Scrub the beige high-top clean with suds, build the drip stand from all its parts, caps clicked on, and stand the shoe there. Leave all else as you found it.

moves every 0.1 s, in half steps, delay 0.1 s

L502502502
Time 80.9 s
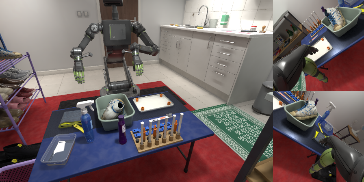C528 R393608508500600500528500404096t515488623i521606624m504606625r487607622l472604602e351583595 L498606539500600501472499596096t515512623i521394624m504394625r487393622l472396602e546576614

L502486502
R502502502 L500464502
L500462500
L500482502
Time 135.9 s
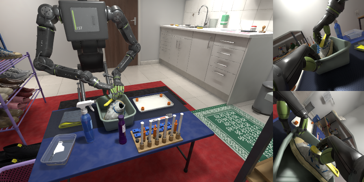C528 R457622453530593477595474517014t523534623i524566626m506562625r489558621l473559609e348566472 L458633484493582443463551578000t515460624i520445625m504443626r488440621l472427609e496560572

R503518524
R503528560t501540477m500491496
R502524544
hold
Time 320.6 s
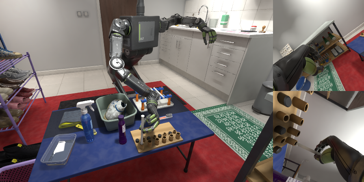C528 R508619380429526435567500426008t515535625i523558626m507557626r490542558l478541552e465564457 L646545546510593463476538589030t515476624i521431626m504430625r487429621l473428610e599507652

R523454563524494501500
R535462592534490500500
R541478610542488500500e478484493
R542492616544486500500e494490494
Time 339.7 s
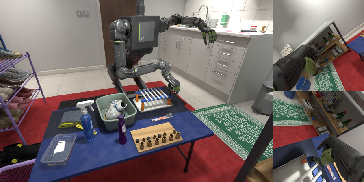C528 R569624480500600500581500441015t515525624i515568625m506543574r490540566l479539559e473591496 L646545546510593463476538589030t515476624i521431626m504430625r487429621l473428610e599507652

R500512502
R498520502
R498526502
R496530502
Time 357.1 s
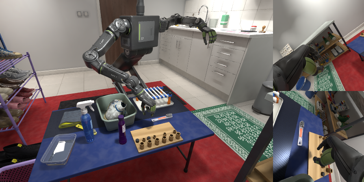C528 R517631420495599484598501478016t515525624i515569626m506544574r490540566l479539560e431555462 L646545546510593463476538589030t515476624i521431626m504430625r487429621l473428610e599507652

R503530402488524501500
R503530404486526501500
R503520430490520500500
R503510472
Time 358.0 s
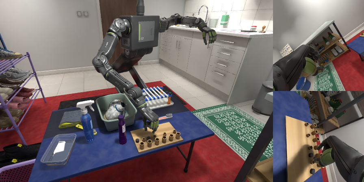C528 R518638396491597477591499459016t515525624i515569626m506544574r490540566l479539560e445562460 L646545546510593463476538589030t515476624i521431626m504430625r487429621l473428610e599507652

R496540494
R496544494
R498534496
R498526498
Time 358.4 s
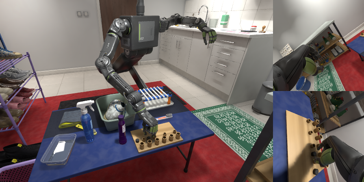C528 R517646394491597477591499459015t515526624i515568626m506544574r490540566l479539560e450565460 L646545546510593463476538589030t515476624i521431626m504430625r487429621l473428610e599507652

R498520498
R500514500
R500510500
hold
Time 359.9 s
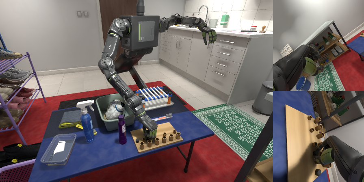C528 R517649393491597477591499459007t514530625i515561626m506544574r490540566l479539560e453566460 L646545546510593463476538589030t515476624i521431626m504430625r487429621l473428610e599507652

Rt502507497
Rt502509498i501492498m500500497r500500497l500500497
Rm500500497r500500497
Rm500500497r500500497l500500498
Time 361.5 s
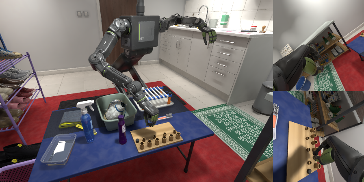C528 R519627400493597476595499468006t515531625i516559626m507544564r490542558l478541553e440558459 L646545546510593463476538589030t515476624i521431626m504430625r487429621l473428610e599507652

R522432577502474500500
R529464597502468500500
R531488609500464500500
R534498612500464500500
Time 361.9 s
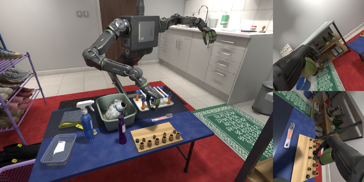C528 R525615421499597475600499491006t515531625i516559626m507544564r490542557l478541553e432551459 L646545546510593463476538589030t515476624i521431626m504430625r487429621l473428610e599507652

R532502615502464500500
R532502615502462502500
R534500612500462500500
R534502612500462500500
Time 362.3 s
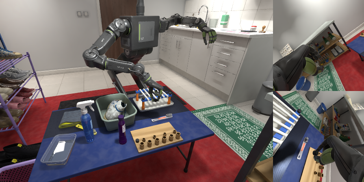C528 R531615442504597475599500516006t515531625i516559626m507544564r490542557l478541553e432553459 L646545546510593463476538589030t515476624i521431626m504430625r487429621l473428610e599507652

R532502613502462500500
R534500612502462500500
R534502612500462500500
R534502612500462500500
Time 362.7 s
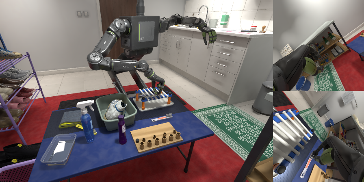C528 R540615469512597478589499546006t515531625i516559626m507544564r490542557l478541553e439559460 L646545546510593463476538589030t515476624i521431626m504430625r487429621l473428610e599507652

R532502613500462502500
R532500613500462502500
R532502613502464500500
R532504611502464500500
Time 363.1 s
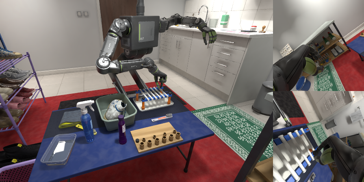C528 R546615491517597482574500567006t515531625i516559626m507544564r490542557l478541553e448565461 L646545546510593463476538589030t515476624i521431626m504430625r487429621l473428610e599507652

R531512605500464500500
R529520595500468500500
R522524577500476500500
R517524557500482500500
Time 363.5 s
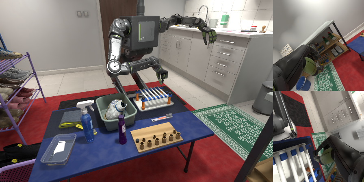C528 R553618514521597487554500584006t515531625i516559626m507544564r490542557l478541553e466573465 L646546546510593463476538589030t515476624i521431626m504430625r487429621l473428610e599507652

R510528536502488500500
R503530518502494500500
R500520506
Rt500508498
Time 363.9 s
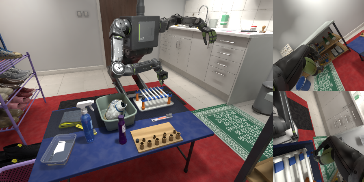C528 R554623519521597489549499587006t515531625i516559626m507544564r490542557l478541553e468575468 L646545546510593463476538589030t515476624i521431626m504430625r487429621l473428610e599507652

hold
hold
R502502502
R502506504
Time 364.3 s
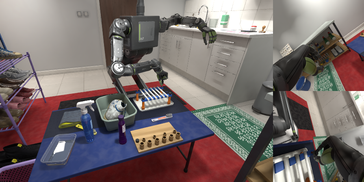C528 R554623519522597489549499587006t515531624i516559626m507544564r490542557l478541553e468575468 L646545546510593463476538589030t515476624i521431626m504430625r487429621l473428610e599507652

R504510506
R504512508
R502510506
R500510504
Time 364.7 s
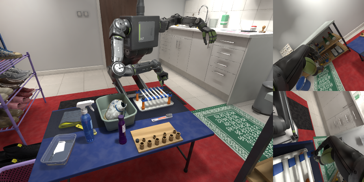C528 R555625519522597489549499587006t515531624i516559626m507544564r490542557l478541553e469576469 L646545546510593463476538589030t515476624i521431626m504430625r487429621l473428610e599507652

R500512502
R500512502
R500512502
R500514502
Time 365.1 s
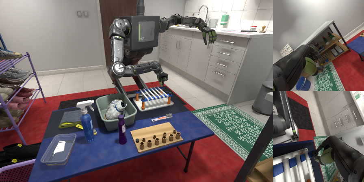C528 R555627519522597489549499587006t515531624i516559626m507544564r490542557l478541553e469577469 L646545546510593463476538589030t515476624i521431626m504430625r487429621l473428610e599507652

R500512502
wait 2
Rt501506498i501494498
Rt500502500i500498500
Rt500499500i500501500
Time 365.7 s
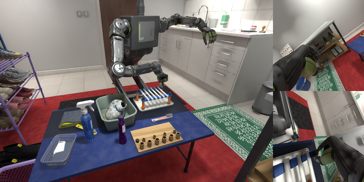C528 R555628519522597489549499587005t514531624i516559626m507544564r490542557l478541553e469577470 L646545546510593463476538589030t515476624i521431626m504430625r487429621l473428610e599507652

Rt500497500i500503500
Rt500495500i499505500
Rt500493500i499510500m500499505r500498503l501499502
Rt501497500i500507500m500500504r501497504l501499504
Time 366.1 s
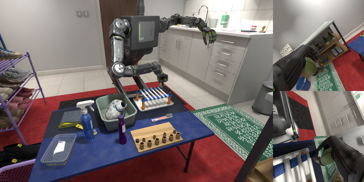C528 R555629519521597489549499587012t514527625i515563626m507544564r490542557l478541553e469577470 L646545546510593463476538589030t515476624i521431626m504430625r487429621l473428610e599507652

Rm500500503r500499507l500499503
Rt501501500m500500502r500500505l500500503
Rm500500502
R500498502m500500502r500500502
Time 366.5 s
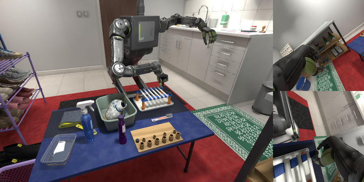C528 R555629519522597489549499587016t515525624i516569626m507544568r490540564l478540556e469577470 L646545546510593463476538589030t515476624i521431626m504430625r487429621l473428610e599507652

R500486502m500500502l500500502
R502474504500500502500m500500502
R508478510505500512500m499500502
R515490515511500521500m499500502l501499501
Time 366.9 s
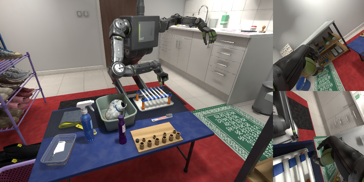C528 R555625519521597489549499587016t515525625i516569626m507544571r490540566l478540559e469576469 L646545546510593463476538589030t515476624i521431626m504430625r487429621l473428610e599507652

R519498519515500527500m500500502
R519502519515500527500m500500502
R513502513509500518500
hold
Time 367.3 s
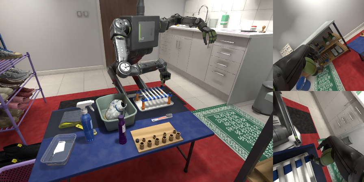C528 R558624523503600499549500587016t515525625i516569626m506543573r490540566l479539560e480575469 L646546546510593463476538589030t515476624i521431626m504430625r487429621l473428610e599507652

R500502502500500502500
hold
hold
R498502504
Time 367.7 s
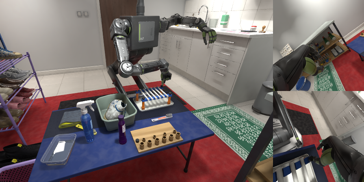C528 R558624524500600500549500587016t515525625i516569626m506543574r490540566l479539560e482575470 L646545546510593463476538589030t515476624i521431626m504430625r487429621l473428610e599507652

R494502506
R494504506
R498508504
R500514502
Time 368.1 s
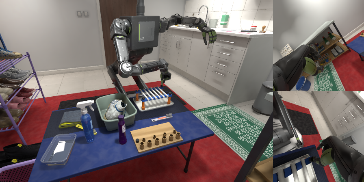C528 R558624524500600500549500587016t515525624i516569626m506543574r490540566l479539560e481575470 L646545546510593463476538589030t515476624i521431626m504430625r487429621l473428610e599507652

R500520500
R498526500500500500500
R496530500
R496530500t499501500
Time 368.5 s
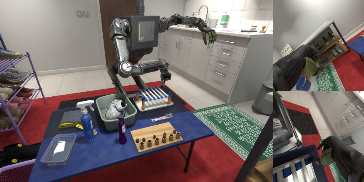C528 R558625524500600500549500587016t516525624i516569626m506543574r490540566l479539560e482576470 L646545546510593463476538589030t515476624i521431626m504430625r487429621l473428610e599507652

hold
hold
Re490500496 L502502504
R494520502t498502501e490490496 L502492504e506488496
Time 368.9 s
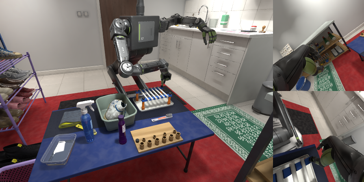C528 R558625524500600499549501587017t516524624i516569626m506543574r490540566l479539560e482576470 L646545546510593463476538589030t515476624i521431626m504430625r487429621l473428610e599507652

R494502502e486476501 L502476504e506472496
R496482502t499503501e486464503 L502462504e506458496
R500462502t500502500e490456498 L500454504e506452496
R500454502t501500500e494454494 L498456506e506454496
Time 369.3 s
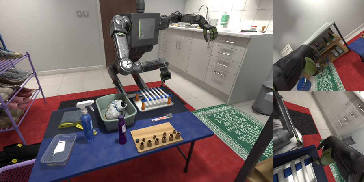C528 R557622524499600500549501587015t514526625i516569626m506543574r490540566l479539560e482571470 L646539546510593463476538589030t515476624i521431626m504430625r487429621l473428610e599502652

R500462502e496456496 L498464506e508458494
R500478502t501499500e496468498 L500480504e510468494
hold
hold
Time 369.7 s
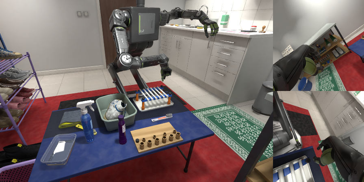C528 R557615524500600500549500587015t515526625i516569626m506543574r490540566l479539560e481562470 L646532546510593463476538589030t515476624i521431626m504430625r487429621l473428610e599493652

hold
hold
hold
R482486457494518498500i500499500
R464472414488536499500
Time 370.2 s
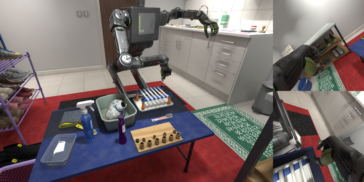C528 R557615524500600500549500587015t515526625i516569626m506543574r490540566l479539560e481562470 L646532546510593463476538589030t515476624i521431626m504430625r487429621l473428610e599493652

R455476394486544499500
R455488394486546499500
R455496394486546499500i499499500 L502502506
R457500394486546499500
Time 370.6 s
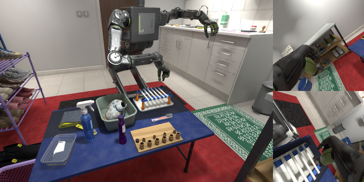C528 R549610503500600491573506568015t515526625i516568626m506543574r490540566l479539560e463557464 L646532546510593463476538589030t515476624i521431626m504430625r487429621l473428610e599493652

R457502394486546499500
R457500392484544499500
R457500392484544499500
R457502394484546499500
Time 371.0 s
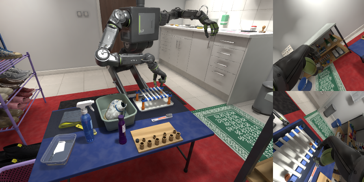C528 R539610478496598481592511539015t515526625i515568626m506543574r490540566l479539560e446552462 L646532546510593463476538589030t515476624i521431626m504430625r487429621l473428610e599493652

R457502394484546499500
R457502392484546499500
R457502390486546499500
R457502392486544499500
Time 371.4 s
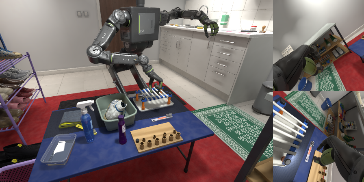C528 R528610451488595472599512499015t515526625i515568626m506543574r490540566l479539560e435547464 L646532546510593463476538589030t515476624i521431626m504430625r487429621l473428610e599493652

R457500394484544499500
R457500394484546499500
R459500392484546499500
R459506394484544499500
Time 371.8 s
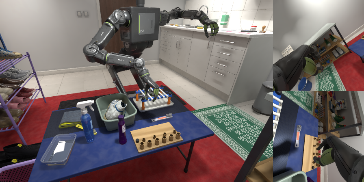C528 R519610430480593468595509469015t515526625i515568626m506543574r490540566l479539560e432546464 L646532546510593463476538589030t515476624i521431626m504430625r487429621l473428610e599493652

R461522398486542499500
R463544406488540499500e532522500
R470574425488532499500
R477596443490524498500
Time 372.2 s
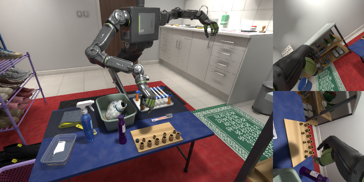C528 R510614407471590468580504440015t515526625i515568626m506543574r490540566l479539560e436549465 L646532546510593463476538589030t515476624i521431626m504430625r487429621l473428610e599493652

R482608453492520500500
R484602455492518500500
R491564474494512500500
R498522496
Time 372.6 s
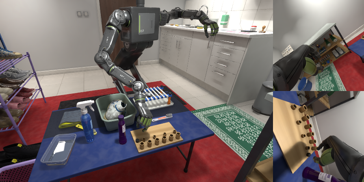C528 R505636394466588468568500427015t515526625i515568626m506543574r490540566l479539560e449559468 L646532546510593463476538589030t515476624i521431626m504430625r487429621l473428610e599493652

R502502504
hold
R500504502
R494518496500498500500
